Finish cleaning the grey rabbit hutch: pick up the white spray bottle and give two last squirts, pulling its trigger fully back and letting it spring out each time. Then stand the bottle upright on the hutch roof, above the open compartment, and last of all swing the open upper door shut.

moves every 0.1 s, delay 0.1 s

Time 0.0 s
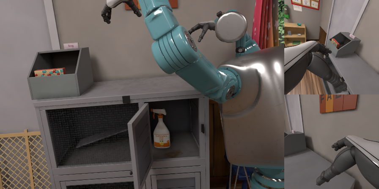C516 R573512579425566494463466587096t515488623i521606624m504606625e663538593 L483486467514560579599496485096t515512623i521394624m504394625e518516386

hold
L500503503500502500500t500497501i500502501m500501500
L501508507501505499500t500493502i500505501m500503500
L502517515502509498500t500497501i500502501m500501500
L503526523503515497500
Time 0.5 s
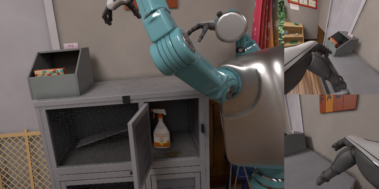C516 R573512579425566494463466587096t515488623i521606624m504606625e663538593 L483490470520559578598495479096t515507624i521398625m504396625e515519386

L505535530504520496500i500499500m500502500
L507542535506523495500i500501500m500501500
L510547536507523495500t500499500i500502500
L511549535507522495500t500494501i500504501m500501500
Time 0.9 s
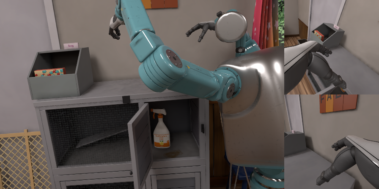C516 R573512579425566494463466587096t515488623i521606624m504606625e663538593 L487503482544552573588492453096t515508624i521398625m504397625e509527388

L513551532508521495500t500499500i500501500m500503500
L515552529509519495500t500497501i500503501m500502500
L518553525510516495500t500493501i500506501m500503500
L520554522510514495500t500499500i500501500m500501500
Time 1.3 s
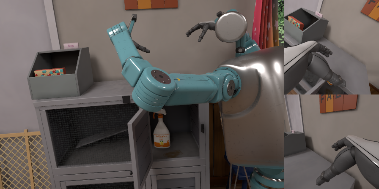C516 R573512579425566494463466587096t515488623i521606624m504606625e663538593 L495527496569539561568494427088t515503625i521402626m504399625e502544389

L522555517510511495500t500495500i500503500m500503500
L524555513511509496500t500503499i500498499
L526555508511506496500t500499500i500501500
L528555505510503495500t500492501i500505501m500504501e511547494
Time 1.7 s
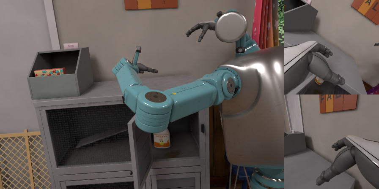C516 R573512579425566494463466587096t515488623i521606624m504606625e663538593 L504547501578526556558501419084t515501625i521404626m504401625e502555389

L529555503509500495500t500501500i500499500m500501500
L529555501509498495500t500496500i500502500m500502500
L528554501508495496500t500504499i500498499
L527555502507492496500t500499500i500501500m500502500
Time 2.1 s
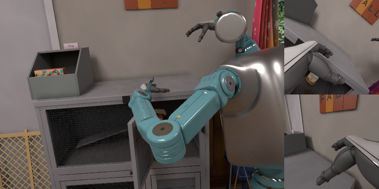C516 R573512579425566494463466587096t515488623i521606624m504606625e663538593 L518572502579511561560509421078t515498625i521406626m504404625e512582385

L524556506505490496500t500491501i500506501m500505500e539543497
L521555511504487495500t500502500i500499500m500501500e539540502
L518553519503485495500t500495500i500503500m500502500
L515550527501483496500t500506499i500497499m500499500
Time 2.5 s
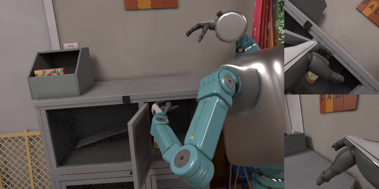C516 R573512579425566494463466587096t515488623i521606624m504606625e663538593 L526595507566501575574509434075t515496626i521407626m504407625e529601386

L512545535500483497500t500501500i500499500m500501500
L509540540499483497500t500493500i500504500m500504500
L504536545498483498500t500503499i500499499m500499500e493525540
L498533547496483499500e494524547
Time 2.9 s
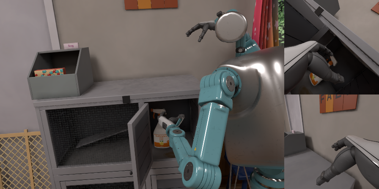C516 R573512579425566494463466587096t515488623i521606624m504606625e663538593 L529611525546498589589506454070t515494626i521409626m504409625e533614400

L491530548494483499500e497523551
L485527548492483499500e499520553
L482523545491484499500
L481518540492486499500
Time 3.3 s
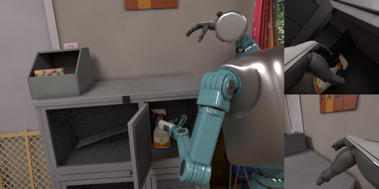C516 R573512579425566494463466587096t515488623i521606624m504606625e663538593 L524623545523507597597501477080t515500625i521406625m504406625e534623422

L483513530493489500500
L487509519495492500500
L493505510497496500500
hold
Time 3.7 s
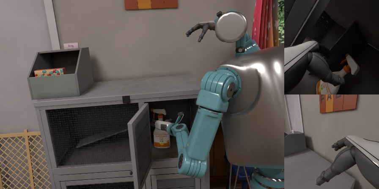C516 R573512579425566494463466587096t515488623i521606624m504606625e663538593 L518628555512514598599500488080t515500625i521406625m504406625e535625433

hold
hold
L498501504
L497502510
L494502519500501500500
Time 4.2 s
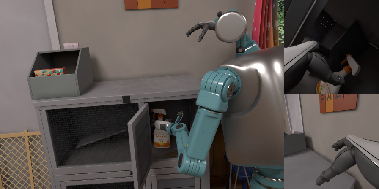C516 R573512579425566494463466587096t515488623i521606624m504606625e663538593 L518628555512514598599500488080t515500625i521406625m504406625e535625434

L493503526500503500500
L491505532500503500500
L491506535500503500500
L494505535
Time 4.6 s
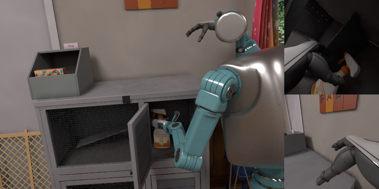C516 R573512579425566494463466587096t515488623i521606624m504606625e663538593 L515629566515514598599500485080t515500625i521406625m504406625e534624444

L497505532499502500500
L500504526
L501503520
L502502513
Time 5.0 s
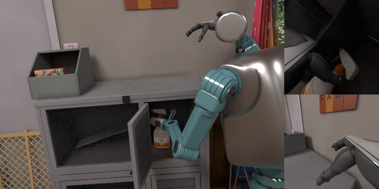C516 R573512579425566494463466587096t515488623i521606624m504606625e663538593 L514631579518514597598500482080t515500625i521406625m504406625e534622457

L501501508
L500501504
hold
L500500500
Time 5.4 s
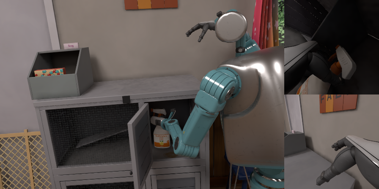C516 R573512579425566494463466587096t515488623i521606624m504606625e663538593 L514632583517514597598500482080t515500625i521406625m504406625e536621461

Lt500498500i500504500m500503500
Lt500492500i500510500m500508500
Lt500489500i500513500m500512500
Lt500489500i500506500m500510500
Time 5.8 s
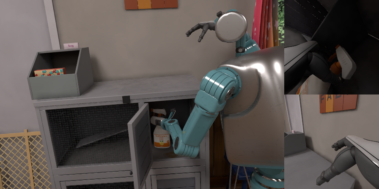C516 R573512579425566494463466587096t515488623i521606624m504606625e663538593 L514632583517514597598500483069t515496625i521412625m504411625e536621461

Lt500497500i500501500m500505500
Lt500501500i500502500m500500499
Lt500497500i500505500m500501499
Lt500493499i500507500m500503499
Lt500493500m500503500
Lt500493500i500507500m500504500
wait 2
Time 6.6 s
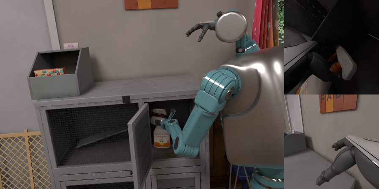C516 R573512579425566494463466587096t515488623i521606624m504606625e663538593 L514632583517514597598500483058t515490625i522416625m504418625e536621461

L501498500
L500495500500500499500
L499489500500501498500
L499482500500503497500
L499478500500505496500t504492500
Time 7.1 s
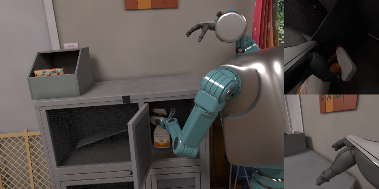C516 R573512579425566494463466587096t515488623i521606624m504606625e663538593 L514631583518514597598498482058t513491625i521417625m504418625e534621461

L500478501500506496500t508492500
L500482500499505496500
L500487500499504496500
Lt509492500i499504500
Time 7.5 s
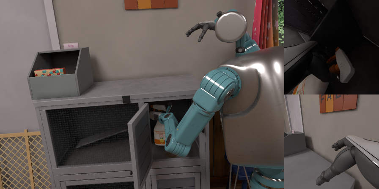C516 R573512579425566494463466587096t515488623i521606624m504606625e663538593 L514623583526514595596492475058t511491624i521418625m504417625e524616460

hold
hold
hold
hold
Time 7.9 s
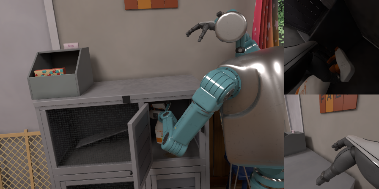C516 R573512579425566494463466587096t515488623i521606624m504606625e663538593 L514622583527514595596491474058t513490624i521418626m504417625e524616459

L500498500
L500497500
hold
hold
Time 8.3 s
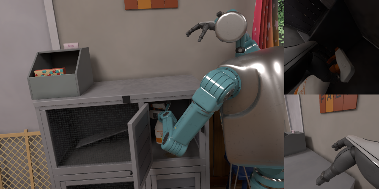C516 R573512579425566494463466587096t515488623i521606624m504606625e663538593 L514621583527514595596491474058t513490624i521418626m504417625e524616460

hold
Lt508484499i499509499m500506499
Lt509473496i499517498m500510498
Lt509467494i499520497m500512498
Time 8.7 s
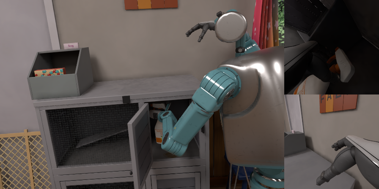C516 R573512579425566494463466587096t515488623i521606624m504606625e663538593 L514621583527514595596491474057t513490625i520418625m503418625e524616460

Lt509467493i500522496m501513498
Lt508469492i500525495m501512498
Lt508470492i500527495m501512498
hold
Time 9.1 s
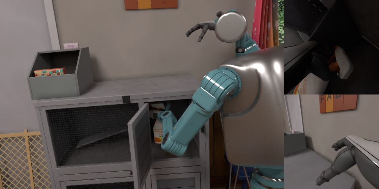C516 R573512579425566494463466587096t515488623i521606624m504606625e663538593 L514621583527514595596491474045t514483624i520420625m504425625e523616460

hold
hold
L500499500t504483497i500512498m500504499
Lt500499500i500499500m500499500
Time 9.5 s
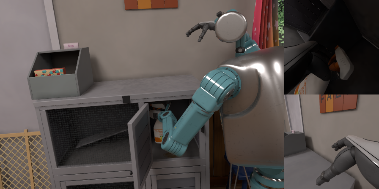C516 R573512579425566494463466587096t515488623i521606624m504606625e663538593 L514621583528514595596491474045t514484625i520422626m504426625e523616460

Lt500501500
L500499499t502499500i500499500m500500499
Lt505496500i500499500m501503499
Lt505496500i500498500m501503499
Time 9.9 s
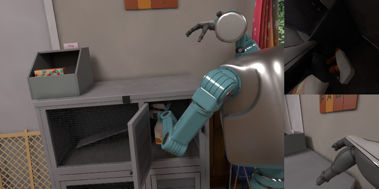C516 R573512579425566494463466587096t515488623i521606624m504606625e663538593 L514622583528514595596491474058t510492624i521419626m503419626e524616459

Lt506497500i500501499m501502499
Lt506494500i500504499m501504499
Lt506493500
hold
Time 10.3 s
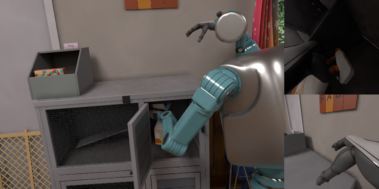C516 R573512579425566494463466587096t515488623i521606624m504606625e663538593 L514622583527514595596491474058t509492624i521419625m504418625e524616459

hold
Lt506490500i500504500m500505499
Lt507480498i500511499m500508498
Lt507469495i500518497m500512497
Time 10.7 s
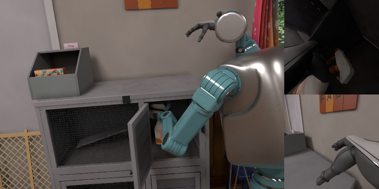C516 R573512579425566494463466587096t515488623i521606624m504606625e663538593 L514622583527514595596491474057t509491624i521419625m504418625e524616459

Lt508466494i500520497m501513497
Lt507467493i500521496m501513497
Lt508469493i499523496m501512498
Li499523495
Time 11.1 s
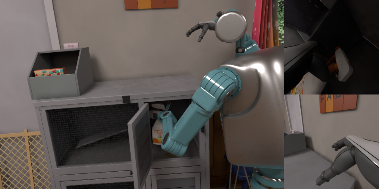C516 R573512579425566494463466587096t515488623i521606624m504606625e663538593 L514622583527514595596491474046t509483624i521422625m504424624e524616459

Lt509470493
hold
hold
Lt505484498i500511499m500505499
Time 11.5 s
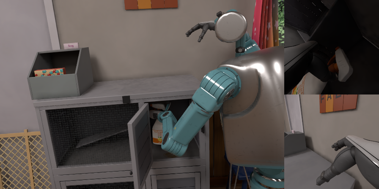C516 R573512579425566494463466587096t515488623i521606624m504606625e663538593 L514622583528514595596491474045t509484624i521423625m504425625e524616459

Lt499500500i500500501m500499500
Lt500501500i500499500
Lt502499500i500499499m500501499
Lt504496500i500499499m501504499
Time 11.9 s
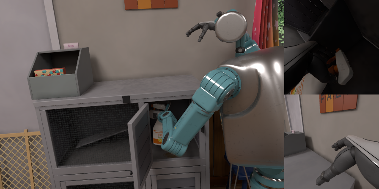C516 R573512579425566494463466587096t515488623i521606624m504606625e663538593 L514622583528514595596491474057t504491623i521420626m503418626e524616459

Lt504497500i500498500m501502499
Lt505498500i500497500
Lt507497501i500499500
Lt512495501i500503500m501502499
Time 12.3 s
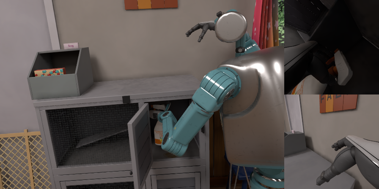C516 R573512579425566494463466587096t515488623i521606624m504606625e663538593 L514622583527514595596491474059t503492623i521418625m504418625e524616459

Lt512492501i499505500
Lm500503500
L501498499500500500500t507492501i500503500m500504500
L502497494502501500500t506491501i500504500
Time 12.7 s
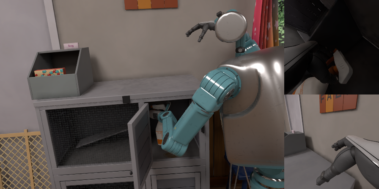C516 R573512579425566494463466587096t515488623i521606624m504606625e663538593 L514622583527514595596492474058t507491623i521420625m504417625e524616459

L504496487504502501500
L508495476505504501500t505491500
L512492466506505501500
L515489457505506501500
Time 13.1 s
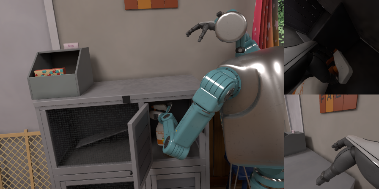C516 R573512579425566493463466587096t515488623i521606624m504606625e663538593 L516620576531509595595495469057t505490624i521420625m504417625e524619449

L517488451504507501500
L517486448502507500500
L516485448501506499500
L513483448500506499500
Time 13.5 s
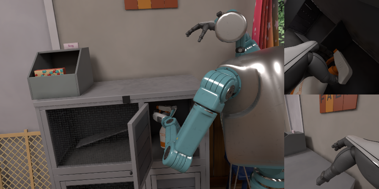C516 R573512579425566493463466587096t515488623i521606624m504606625e663538593 L523615555539505592592498461057t505491623i521420625m504417625e520618428

L510484447500507499500e490480447
L505484447500508499500
L502484447500509500500t505492500m501505499e489465446
L498481448500511500500e489458448
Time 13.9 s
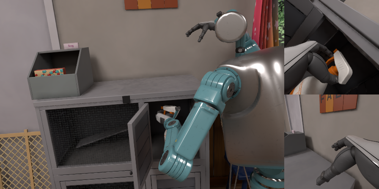C516 R573512579425566493463466587096t515488623i521606624m504606625e663538593 L527609533548506587588498452057t505491623i521420625m504417625e516607406

L495477450500513499500e495456451
L492470456500514499500e498456458
L491463462500514500500e500458466
L489456469501514500500e499463475
